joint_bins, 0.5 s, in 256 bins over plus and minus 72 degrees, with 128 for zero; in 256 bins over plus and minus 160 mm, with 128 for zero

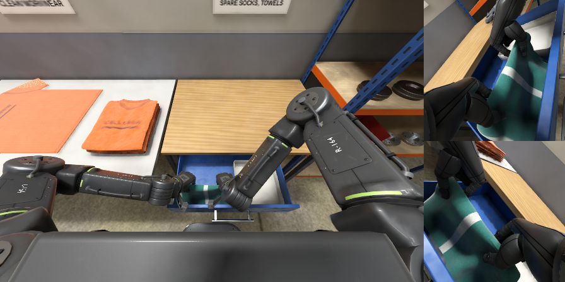R joints 87 10 -143 129 18 -75 133, 308 -40 793, -7 -2 -100, 96 25 -7, 6, tips 14 23 105, 20 43 106, 4 41 105, -9 36 47, -18 35 43. L joints 56 50 -110 133 8 -63 73, 308 95 794, -6 4 -100, -84 54 7, 5, tips 16 -26 105, 21 -44 106, 1 -42 105, -8 -36 47, -18 -35 43. Torso joints 744. Base. Head 0 55. Camera 126 0 1403, 57 0 -82, 0 -100 0

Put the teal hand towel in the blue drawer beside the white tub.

105 143 142 100 111 141 104 0 128 128 128 128 128 128 128 128 128 128 128 128 128 128 128 118 118 135 100 115 137 144 0 128 128 128 128 128 128 128 128 128 128 128 128 128 128 128 128 128 128 128 128 128
